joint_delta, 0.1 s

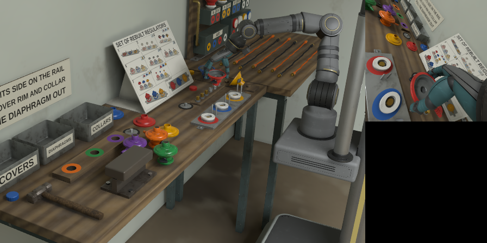R joints 87 35 108 113 -37 45 5, 465 62 140, 0 -1 -100, 89 46 -1, 67, tips 13 1 105, 20 84 105, 5 76 105. Torso joints 405. Base. Camera -239 1887 850, 38 -82 -42, -90 -44 4

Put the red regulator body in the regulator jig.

R492392549527521453644485t501516501i498492502m500494500 B500500500
